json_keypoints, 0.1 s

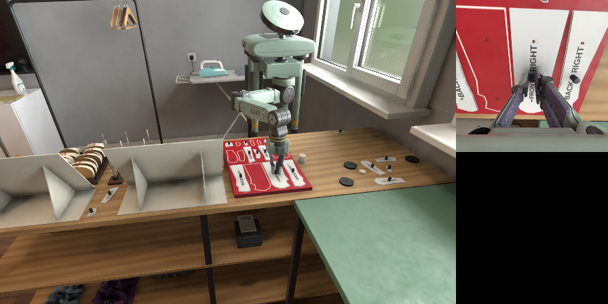R 785 -167 42, 0 0 -100, -7 100 0, 11. Base. Camera 1706 -427 666, -87 5 -49, 8 100 -4
{"arm": {"points": [785.8, -166.8, 162.3, 786.5, -182.2, 42.3, 784.3, -151.3, 42.3]}, "base": [0.0, 0.0, 0.000]}

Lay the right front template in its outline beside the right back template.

{"arm": {"points": [785.8, -167.3, 161.9, 786.8, -187.5, 41.8, 783.9, -146.5, 41.9]}, "base": [-0.1, 0.0, 0.000]}
